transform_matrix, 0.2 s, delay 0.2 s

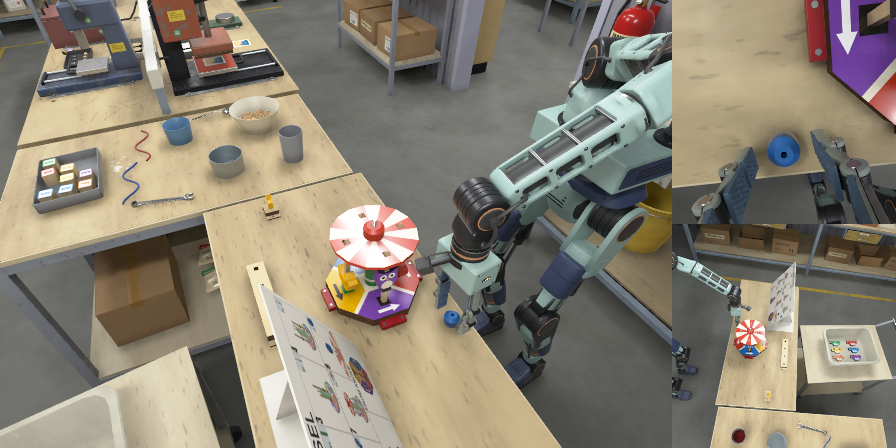R 545 242 39, -1 0 -100, 13 -99 0, 58. Base. Camera 921 620 743, -25 -69 -68, -93 37 -3
matrix: 0.991 0.134 -0.006 0.545 0.134 -0.991 -0.004 0.242 -0.007 0.003 -1.000 0.039; gripper: 0.058
base: 0.000 0.000 0.000

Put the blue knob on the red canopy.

matrix: 0.991 0.134 0.000 0.545 0.134 -0.991 0.001 0.242 0.000 -0.001 -1.000 0.026; gripper: 0.018
